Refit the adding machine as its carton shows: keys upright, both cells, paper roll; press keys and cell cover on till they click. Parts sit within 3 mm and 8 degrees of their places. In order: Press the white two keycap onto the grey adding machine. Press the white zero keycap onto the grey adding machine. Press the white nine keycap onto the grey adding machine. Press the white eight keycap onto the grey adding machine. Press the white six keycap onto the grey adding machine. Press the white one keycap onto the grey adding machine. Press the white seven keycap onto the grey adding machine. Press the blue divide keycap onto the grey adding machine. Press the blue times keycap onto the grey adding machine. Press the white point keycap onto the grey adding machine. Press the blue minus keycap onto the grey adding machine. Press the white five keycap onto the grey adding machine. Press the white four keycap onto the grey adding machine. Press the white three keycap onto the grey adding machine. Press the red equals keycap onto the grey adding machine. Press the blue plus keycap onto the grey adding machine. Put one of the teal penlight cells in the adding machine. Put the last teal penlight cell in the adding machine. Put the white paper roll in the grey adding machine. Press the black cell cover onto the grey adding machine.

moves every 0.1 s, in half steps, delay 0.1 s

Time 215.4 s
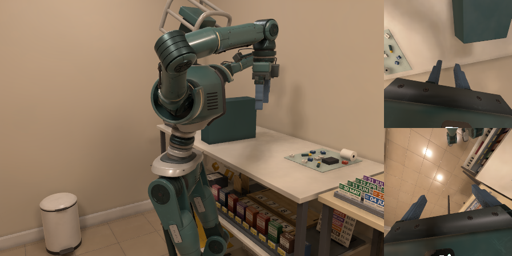C514 R554543494500600501535500594110e490500454 L609565733500600500493500600030e544532703

hold
hold
hold
hold
hold
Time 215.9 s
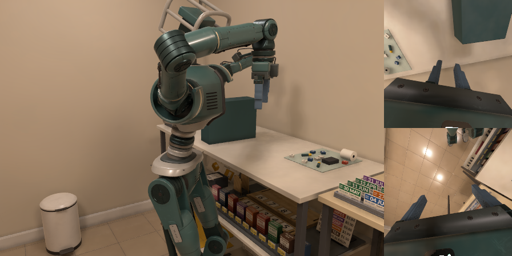C514 R553542494500600500534500594110e490500454 L609565734500600500493500600030e544532704

L517512478
L535524454501502497500
L553538431500504496500
L562544418500504496500
L568550410500504496500
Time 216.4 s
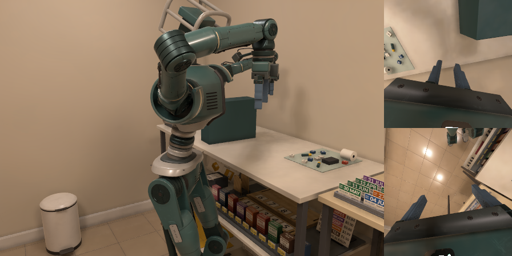C514 R553543494500600500534500594110e490500454 L615569725502600500495500600030e545533703

L568550410498502494500
L568552410498502494500
L568552410498504494500
L568552410500504496500
L568554412500502496500
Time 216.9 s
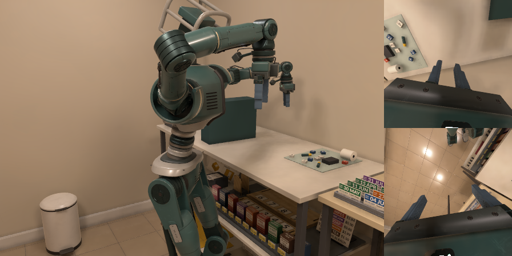C514 R553542494500600500534500594110e490500454 L634583701507600500498501600030e556538700

L568554412500502493500
L566556414500502493500
L566558414500504496500
L564560415500504496500
L564562417500502493500e554532447
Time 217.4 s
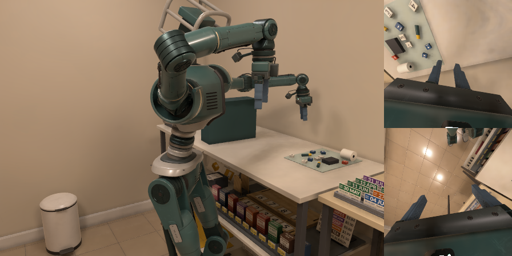C514 R553542494500600500534500594110e490500454 L653600676511599499501501600030e575550687

L562568418501502494500e553532438
L558572423500504496500e553530434
L550578433500504496500e544534435
L533570458
L516556480501502497500
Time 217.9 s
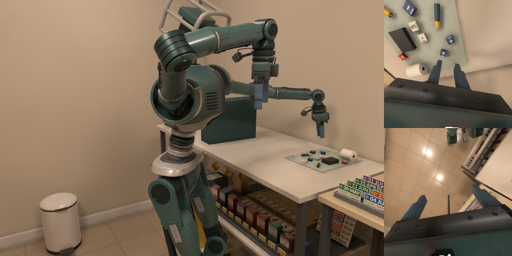C514 R553543494500600500534500594110e490500454 L667617657515599499503500600030e586557673

L505534497
L502516499500504500500
L500504500500502500500
hold
hold
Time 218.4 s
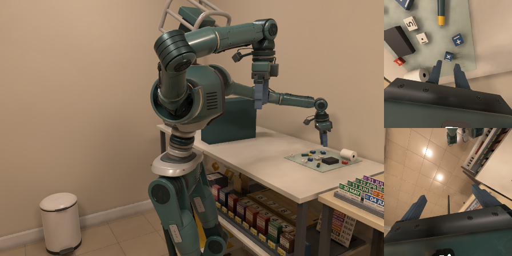C514 R553543494500600500534500594110e490500454 L670625655515599499505500600030e588561668

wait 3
L498500501
hold
L499500503
hold
hold
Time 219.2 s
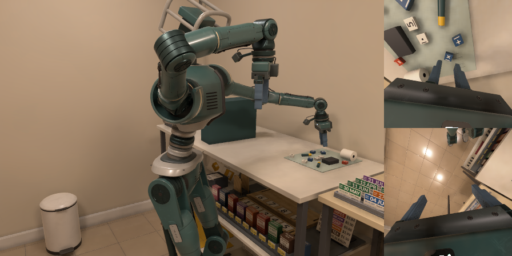C514 R553543494500600500534500594110e490500454 L669625655516599499505500600030e588561669

hold
L499518498500504500500
L501536497500506500500
L501540497500506500500
L502534499
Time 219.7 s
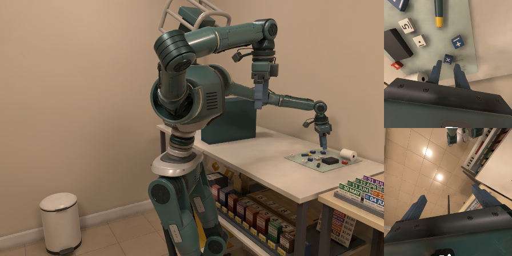C514 R553543494500600500534500594110e490500454 L669630655515599499507500600030e588562668

L500526500
L500518500
L500510500
L500506500
hold
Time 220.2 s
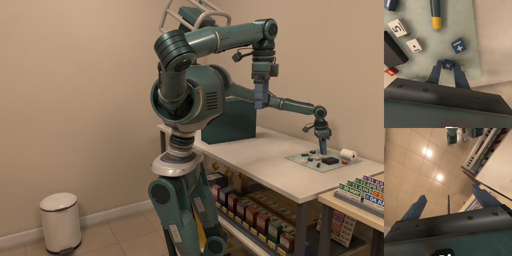C514 R553543494500600500534500594110e490500454 L669635655516599499508500600030e588565665

hold
L500500500500500500482
hold
hold
hold
hold
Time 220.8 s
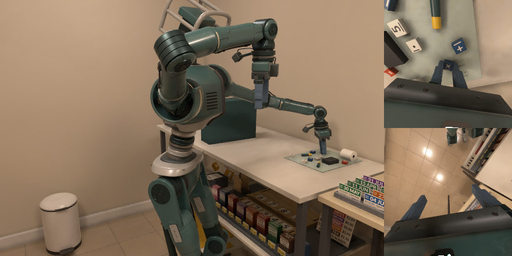C514 R553543494500600500534500594110e490500454 L669635655516599499508500600022e588565665

hold
L500486500
L498468501
L495440503
L486418504501504502500
L469396510504524502500
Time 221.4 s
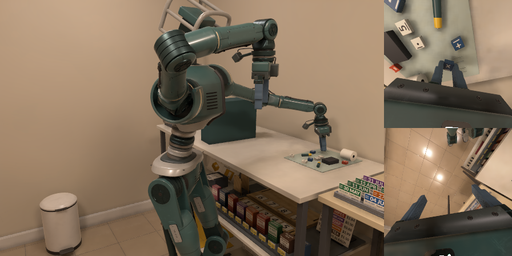C514 R553543494500600500534500594110e490500454 L669629655516599499508500600022e587562668

L450386518505544504500e465450565
L432386524506556506500e455448568
L420392527508558509500e451452561
L414396528508558509500e446456557
L410400530507558507500e444454554
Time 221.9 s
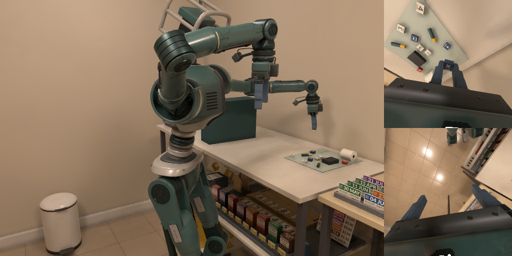C514 R553542494500600500534500594110e490500454 L655600660512599499544496590022e578550684

L407406532505558508500
L403410533505558511500
L404414532504558510500
L408420530504558510500
L423436525503558508500
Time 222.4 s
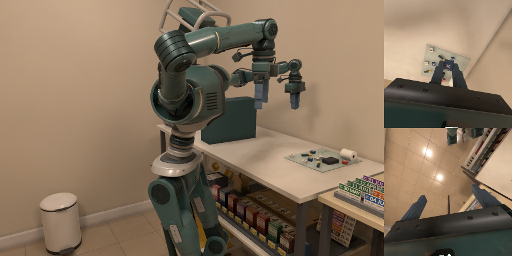C514 R553543494500600500534500594110e490500454 L630575668505600500583496555022e562540697

L445456518502554506500
L473476510500534504500
hold
L500500500
hold
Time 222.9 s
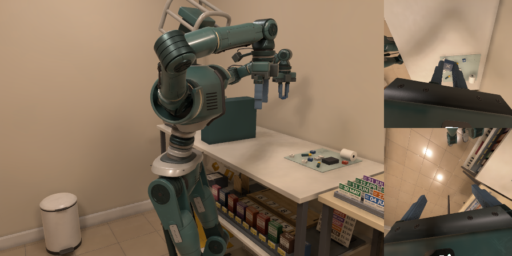C514 R553543494500600500534500594110e490500454 L618565672500600500598500522022e555537700

hold
B497502500
B491505500
B485509500
B479512500
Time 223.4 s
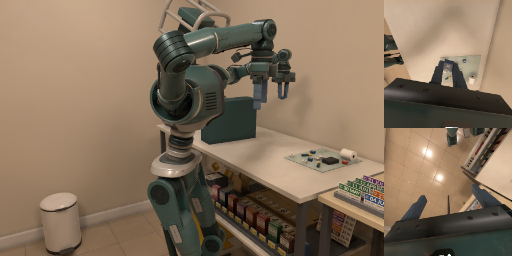C514 R552543496499600501534500594110e489500456 L617565673500600500598500522022e554537702

B473516500
B467519500
B461522500
B456525500
B452528500
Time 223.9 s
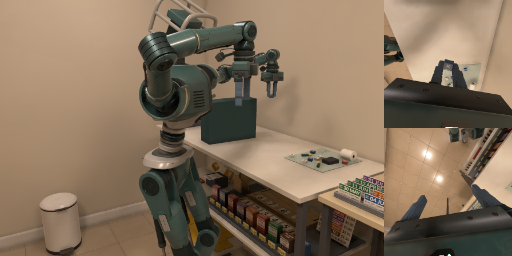C514 R539543511499600501534500594110e478500469 L604565688500600500597500522022e542537715

B449530500
B446532500
B442534500
B440535501
B438536501
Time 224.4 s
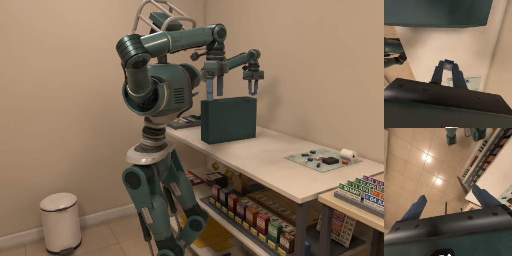C514 R516543540500600500534500594110e453500500 L580565718500600500597500522022e517537746

B437536500
B436537500
B436537500
B437537500
B439536500
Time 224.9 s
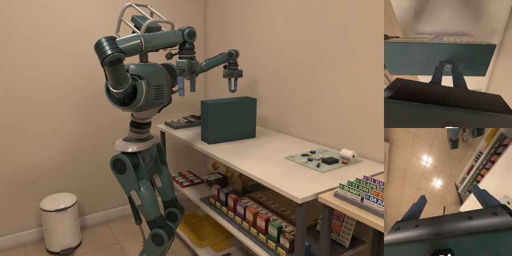C514 R493542568500600500534500594110e433500524 L558565745500600500597500522022e497537770

B441534500
B444532500
B447531500
B450529500
B454527500
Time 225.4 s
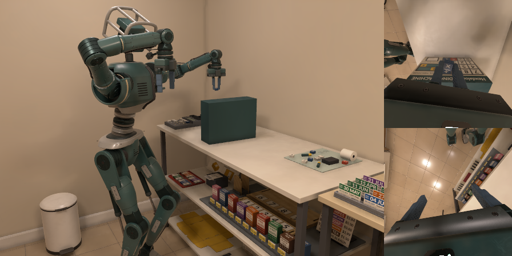C514 R469542597500600500534500594110e406500557 L533565774500600500597500522022e470537803

B459524500
B464521500
B469518501
B475514501
B481511500
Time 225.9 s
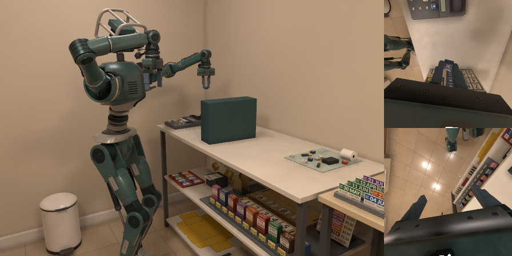C514 R456542613500600500534500594110e394500571 L520565790500600500597500523022e458537817

B487507499
B494504500
hold
hold
hold
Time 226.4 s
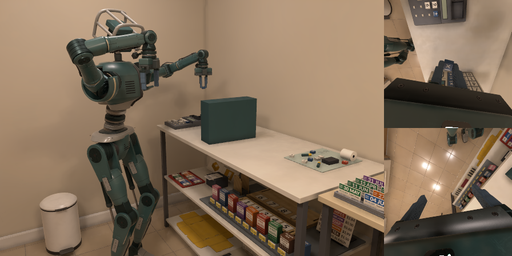C514 R453543617500600500534500594110e390500576 L517565794500600500597500523022e454537823

hold
hold
hold
L498504501500504500500
L482520509499520503500
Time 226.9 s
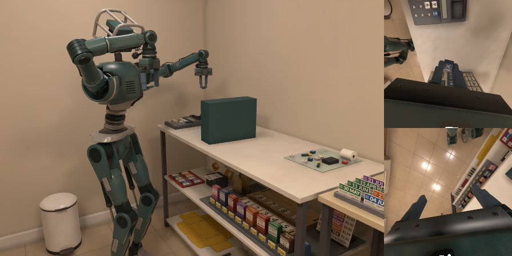C514 R453543616500600500534500594110e390500576 L517565794500600500597500522022e454537822

L463540521498538504500
L446560531496546505500
L438572537494548506500
L436578538494548506500
L436578538494548506500
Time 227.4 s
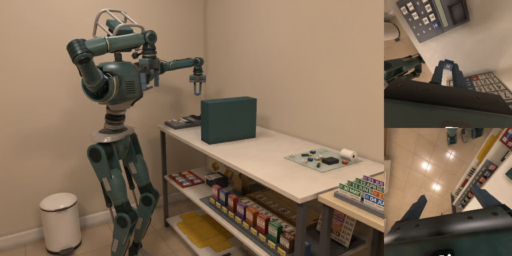C514 R453542617500600500534500594110e390500576 L505579801495600498599504486022e440532826

L438580537493548504500e441488504
L440580536492548505500
L441584535492548505500
L445586532492548503500
L450588529492548503500
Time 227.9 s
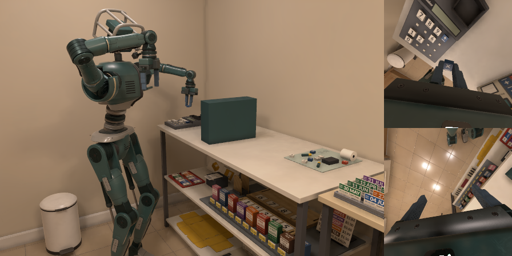C514 R453543617500600500534500594110e390500576 L489601811489599494583506445022e425528828

L457588525491548501500
L468582517493548500500
L483566511493544497500
L495542503496530498500
L500522500499514498500
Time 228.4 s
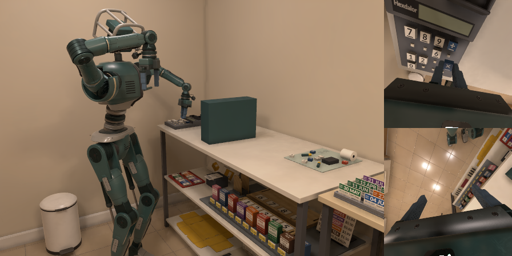C514 R453543617500600500534500594110e390500576 L480621816486599492554501416022e424528828

L500510500
hold
hold
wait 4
L501510502
L502520503498498501500
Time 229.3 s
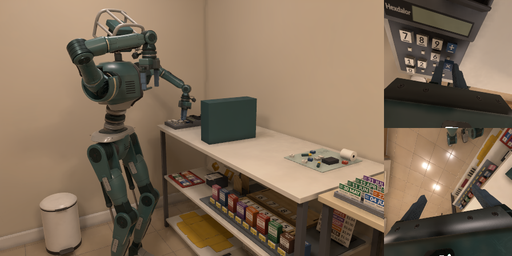C514 R453543616500600500534500594110e390500576 L480623816486599493551501414022e426529828

L502524503
L503520501e510512501
L500518500
L500518500
L500520500
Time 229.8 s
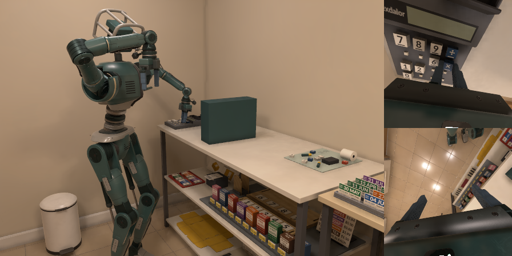C514 R453543616500600500534500594110e390500576 L481629816486599492552501415022e428531828

L502526499
L502528499499500498500
L502528499
hold
hold
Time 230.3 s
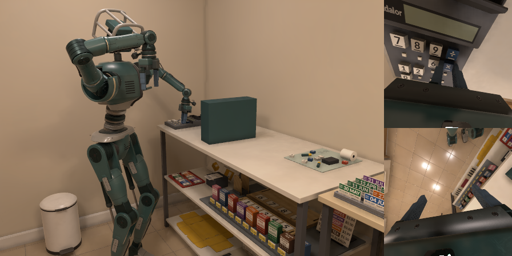C514 R453543616500600501534500594110e390500576 L481630816486599492552501415021e429531828

hold
L502510499
L500502500499500498510
L500500500500500500503
hold
hold
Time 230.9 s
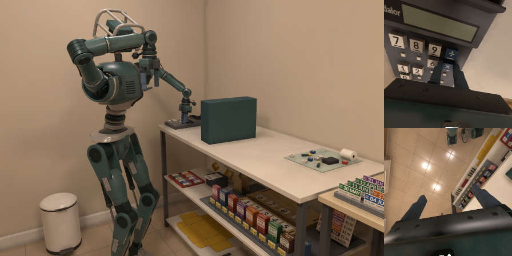C514 R453543616500600500534500594110e390500576 L481630816486599492552501415024e429531828

hold
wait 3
L500492500
L500482500
L501466497
L504450491502496499500
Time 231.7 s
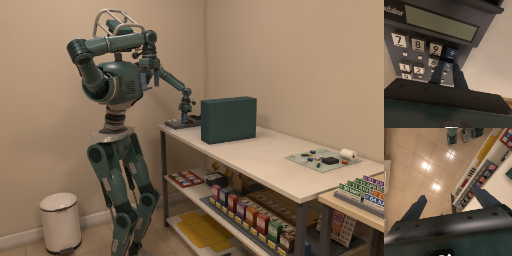C514 R453542617500600500534500594110e390500576 L481628816486599492552501415024e428530828

L512428474504480500500
L521414454506462501506e483492499
L529408434507450500500e497500499
L535412421507448500500e513508501
L539418412507448500500
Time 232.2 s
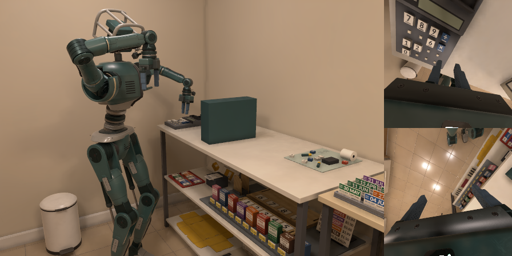C514 R453542616500600500534500594110e390500576 L486607805489599493574504433030e424528828

L543422407507448500500
L543426402508448497500
L543430400508448497500
L545434399505448497500
L548436399505448497500
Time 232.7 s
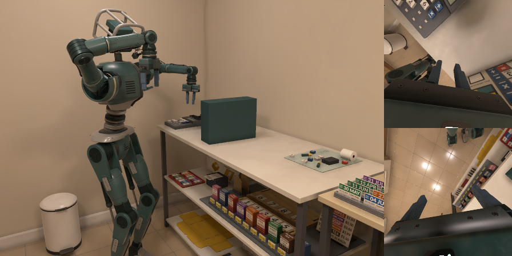C514 R453542616500600500534500594110e390500576 L496588782493600496595506470030e438533827

L548438399505448497500
L548440396504448495500
L545442396502446496500
L543444400502446496500e609506422
L536456418502448496500e581486433
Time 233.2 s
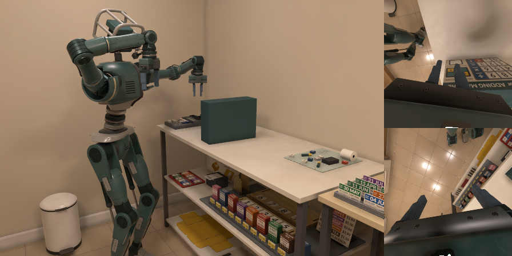C514 R453543617500600500534500594110e390500576 L508572755497600498598503518030e469542814

Re501498502 L526468444502452496500e550474452
L512484471502470499500e523482476
L504496491500488500500
hold
hold
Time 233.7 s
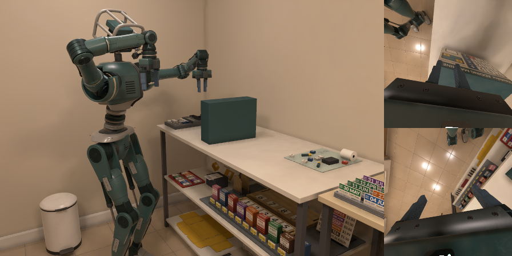C514 R453543616500600500534500594110e390500576 L514564742499600500587500549030e482538803

hold
B503498500
B509495500
B516491500
B523487500
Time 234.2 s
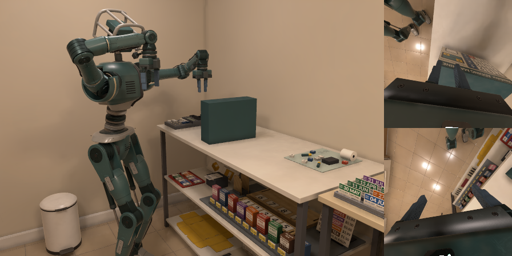C514 R454542615500600500534500594110e393500574 L515564740500600500587500549030e484538800

B529483500
B534479500
B539476500
B544474500
B549472500
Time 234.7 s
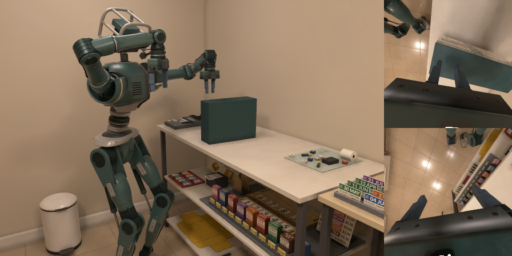C514 R467542599500600500534500594110e406500556 L528564724500600500587500549030e498538783

B553469500
B556467500
B559465500
B561464500
B563463500
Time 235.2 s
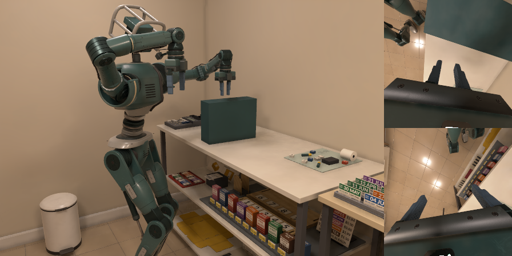C514 R489542572500600500534500594110e429500529 L550565698500600500587500549030e520538756

B563463500
B563463500
B562463500
B561464500
B559466500
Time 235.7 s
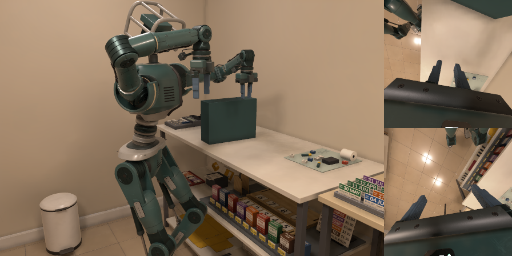C514 R512543545500600500534500594110e449500505 L573565670500600500587500549030e540538731

B556467500
B552469500
B548471500
B544474500
B539477500
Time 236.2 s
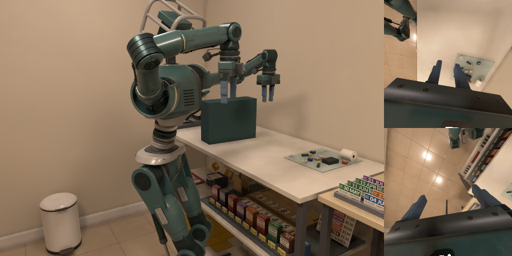C514 R533543518499600500534500594110e470500479 L594565644500600500587500549030e562538705

B534481500
B528484500
B522487500
B515491500
B508495500
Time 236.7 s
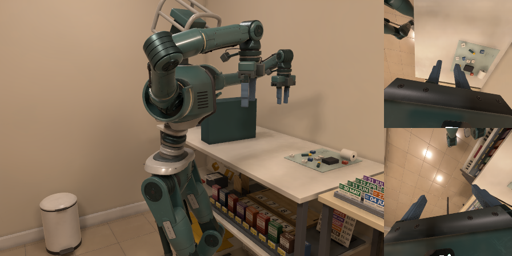C514 R546543503499600500534500594110e483500463 L607565629499600500587500549030e574538690

hold
hold
hold
hold
hold
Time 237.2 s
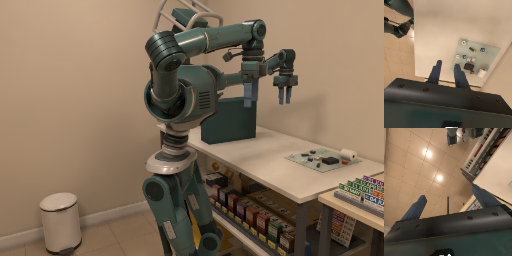C514 R547542502500600500534500594110e484500462 L608565627500600500587500549030e576538688

L522518505500476500500
L547538511500452500500
L572562514500442500500
L590576515500442500500
L596584518500442500500
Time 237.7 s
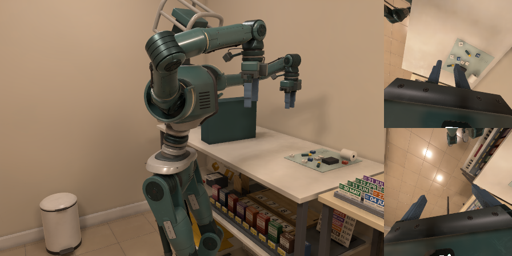C514 R547542502500600500534500594110e484500462 L617572629500600500571500571030e577540687

L597588519499442498500
L594590519499442498500
L593592517500442500500
L591594516500442500500e529526449
L585598515501442497500e530526443
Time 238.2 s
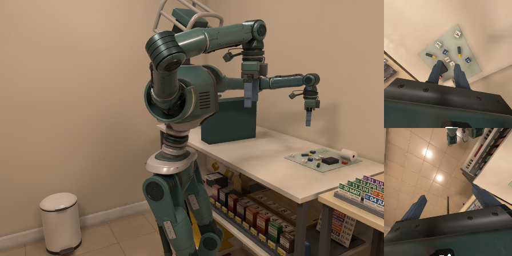C514 R547542502500600500534500594110e484500462 L642595634499600500525500597030e583548678

L575600514501442497500
L561598511501440497500
L539582506501442497500
L517562501499446498500
L506536498499464498500
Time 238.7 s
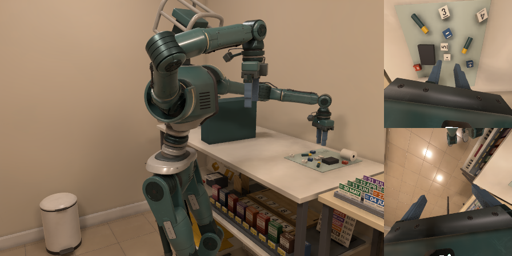C514 R547543502500600500534500594110e484500462 L659622637499600500467500594030e589558661

L503516501499484498500
L502504499
hold
hold
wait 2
L499518498501498502500
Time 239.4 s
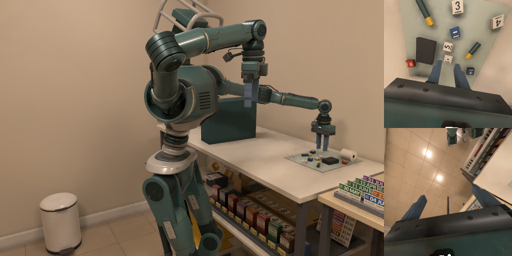C514 R547543502500600500534500594110e484500462 L660625637500600500456500590030e589559660

L499536498
L499540498
L500534500
L500526500
L500518500
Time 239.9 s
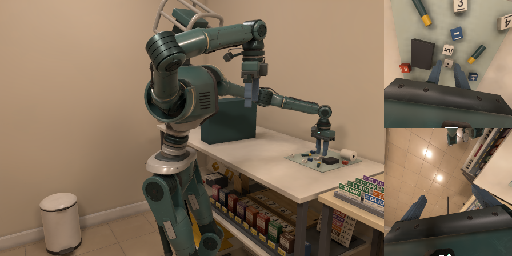C514 R547543502500600500534500594110e484500462 L660632637499600500455500589030e589562657

L502510499
hold
L500502500
hold
L500500500500500500482
hold
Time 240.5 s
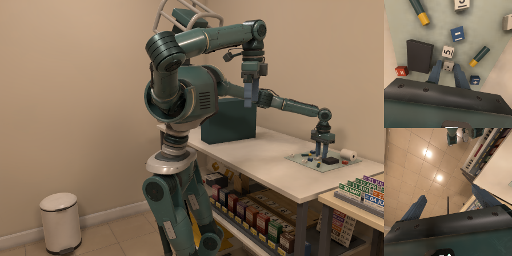C514 R547543502500600500534500594110e484500462 L660635637499600500455500589030e589563656

hold
hold
hold
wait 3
L500486500
L498468501
